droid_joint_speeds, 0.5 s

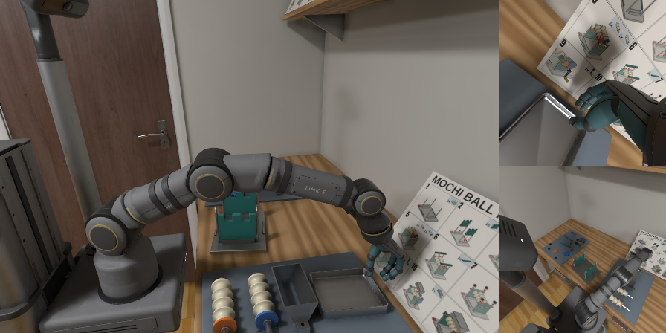R joints 16 55 10 54 -9 50 -1, 644 -95 893, -25 2 -97, 96 -11 -26, 21, tips 13 22 105, 20 56 106, 6 56 105. Torso joints 522. Base. Camera 300 -601 1391, 10 93 -37, 99 -13 -5

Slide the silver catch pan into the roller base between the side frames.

[0.01, 0.04, 0.02, -0.01, 0.01, -0.03, -0.05, 0.74, 0.000, 0.003, 0.001, -0.002, -0.003, 0.001, 0.000, 0.000, 0.000, 0.000, 0.000, 0.000, 0.000]
